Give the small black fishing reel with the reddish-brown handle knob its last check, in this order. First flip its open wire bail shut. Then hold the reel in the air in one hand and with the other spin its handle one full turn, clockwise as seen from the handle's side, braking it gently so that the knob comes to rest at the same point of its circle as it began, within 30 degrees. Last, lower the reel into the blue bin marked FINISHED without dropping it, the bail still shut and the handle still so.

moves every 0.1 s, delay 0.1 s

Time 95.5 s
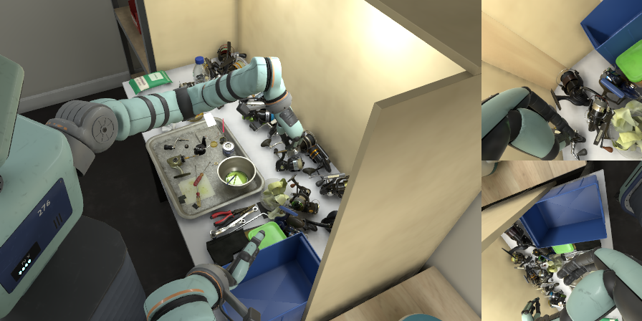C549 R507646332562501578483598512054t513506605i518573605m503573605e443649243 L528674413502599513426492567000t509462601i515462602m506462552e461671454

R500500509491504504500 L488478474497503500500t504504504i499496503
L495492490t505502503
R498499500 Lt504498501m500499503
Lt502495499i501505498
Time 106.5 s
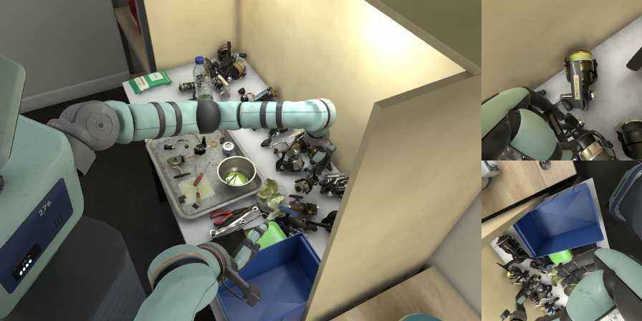C549 R508647334565510576479598505054t513506605i518573605m503573605e445644246 L551709423466588468431453445017t513475603i513428607m506462553e477670439

hold
hold
hold
hold
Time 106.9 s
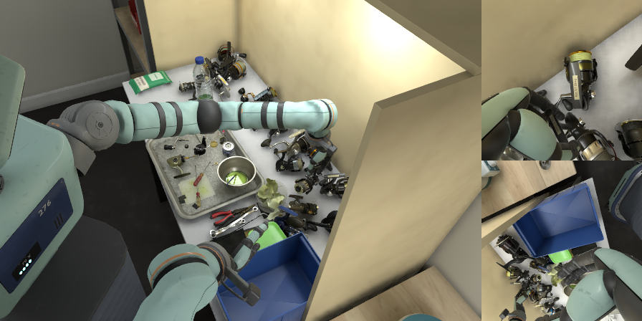C549 R508647335565510576479598505054t513506605i518573605m503573605e445644246 L551709423465588468431453445018t513476603i513428607m506462553e477670438

L498497499
hold
hold
L499493498502502501500
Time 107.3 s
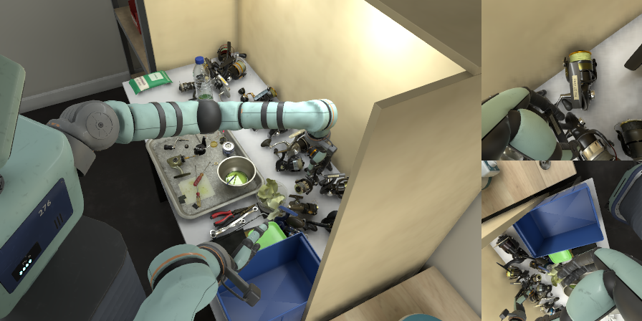C549 R508647334565510576479598505054t513506605i518573605m503573605e445644246 L551709423466588468431453445018t513476603i513428607m506462553e477670439

L500488497504504502500
L499482498503506502500
L497477499501508501500
L497470498500511500500
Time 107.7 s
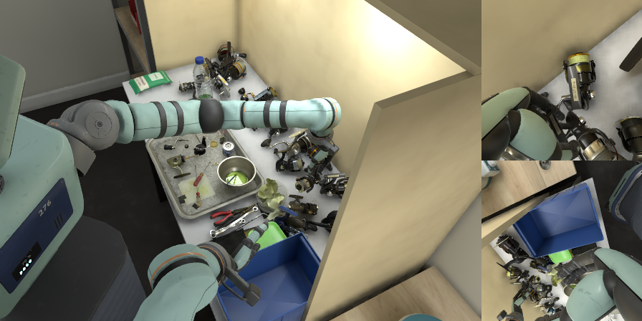C549 R508647334565510576479598505054t513506605i518573605m503573605e445644246 L551704422461588474428453449018t513476603i513428607m506462553e479667438

L495467497500515500500
L489473492500519500500
L484482487500522501500e499501501
L481486483500525502500t501494499i500506500e498504500
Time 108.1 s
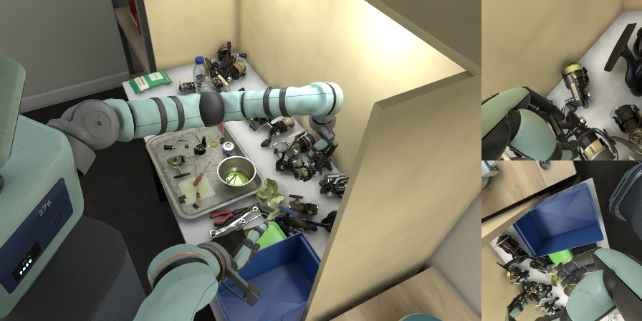C549 R508647335565510576479598505054t513506605i518573605m503573605e445644246 L548693421456589484417454468018t513476603i513428607m506462553e479664440

L479486481500527502500
L478485480500529502500
L477485479500530502500
L477485478500531502500e500492504
